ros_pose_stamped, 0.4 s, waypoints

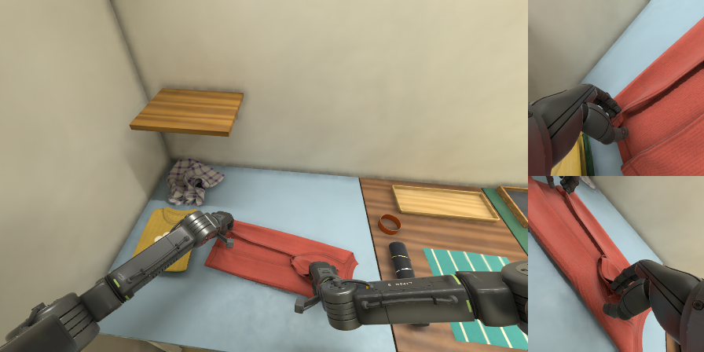R 385 -107 39, 1 0 -100, 100 10 1, 26, tips 13 20 104, 17 59 105, 4 58 105, -11 59 102, -24 61 92. L 525 165 25, 2 0 -100, -98 20 -2, 27, tips 12 -20 104, 17 -59 105, 3 -59 105, -11 -59 102, -24 -60 92. Base. Camera 134 8 709, 69 6 -72, 9 -100 0
right_pose: {position: {x: 0.3847, y: -0.1071, z: 0.0387}, orientation: {x: 0.673, y: 0.740, z: 0.005, w: 0.006}}
right_gripper: {position: 0.0262}
right_thumb: {thumb_x: 0.0127, thumb_y: 0.0197, thumb_z: 0.1044}
right_index: {index_x: 0.0174, index_y: 0.0587, index_z: 0.1053}
right_middle: {middle_x: 0.0035, middle_y: 0.0584, middle_z: 0.1050}
right_ring: {ring_x: -0.0106, ring_y: 0.0587, ring_z: 0.1025}
right_little: {little_x: -0.0235, little_y: 0.0607, little_z: 0.0915}
left_pose: {position: {x: 0.5253, y: 0.1654, z: 0.0253}, orientation: {x: -0.633, y: 0.774, z: -0.008, w: 0.007}}
left_gripper: {position: 0.0265}
left_thumb: {thumb_x: 0.0124, thumb_y: -0.0199, thumb_z: 0.1043}
left_index: {index_x: 0.0173, index_y: -0.0589, index_z: 0.1052}
left_middle: {middle_x: 0.0033, middle_y: -0.0590, middle_z: 0.1050}
left_ring: {ring_x: -0.0106, ring_y: -0.0590, ring_z: 0.1023}
left_little: {little_x: -0.0236, little_y: -0.0603, little_z: 0.0922}
base: {forward: 0.0000, left: 0.0000, turn_left: 0.000}

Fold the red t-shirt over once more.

right_pose: {position: {x: 0.3370, y: -0.0974, z: 0.0378}, orientation: {x: 0.644, y: 0.764, z: -0.023, w: -0.019}}
right_gripper: {position: 0.0269}
right_thumb: {thumb_x: 0.0128, thumb_y: 0.0204, thumb_z: 0.1042}
right_index: {index_x: 0.0173, index_y: 0.0583, index_z: 0.1053}
right_middle: {middle_x: 0.0036, middle_y: 0.0583, middle_z: 0.1050}
right_little: {little_x: -0.0234, little_y: 0.0607, little_z: 0.0915}
left_pose: {position: {x: 0.4846, y: 0.1740, z: 0.0305}, orientation: {x: -0.622, y: 0.782, z: 0.032, w: -0.029}}
left_gripper: {position: 0.0271}
left_thumb: {thumb_x: 0.0123, thumb_y: -0.0199, thumb_z: 0.1042}
left_middle: {middle_x: 0.0033, middle_y: -0.0589, middle_z: 0.1050}
left_ring: {ring_x: -0.0105, ring_y: -0.0590, ring_z: 0.1017}
left_little: {little_x: -0.0232, little_y: -0.0596, little_z: 0.0915}
base: {forward: 0.0002, left: 0.0001, turn_left: 0.000}
